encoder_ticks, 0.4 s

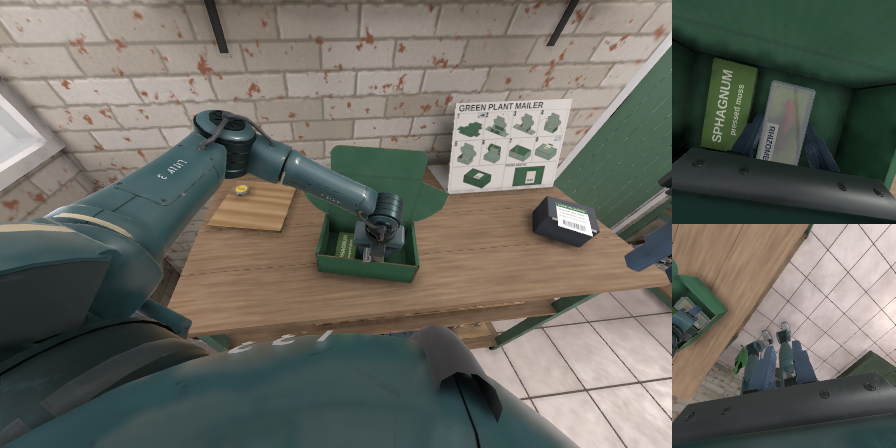R joints 125 59 -99 118 -64 100 -110, 358 -241 327, 0 0 -100, -17 -99 0, 24. L joints 87 21 -114 96 -112 67 -83, 482 75 32, 26 7 -96, 24 -97 0, 54. Torso joints 454. Base. Head 23 47. Camera 103 31 531, 63 26 -73, 38 -92 0
3469,2724,916,3396,1314,3185,791,24,3042,2286,755,3138,773,2810,1104,54,454,0,0,2048,2304,2580

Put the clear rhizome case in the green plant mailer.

3469,2724,916,3396,1314,3185,791,24,3028,2281,749,3127,760,2799,1107,51,454,0,0,2048,2304,2580
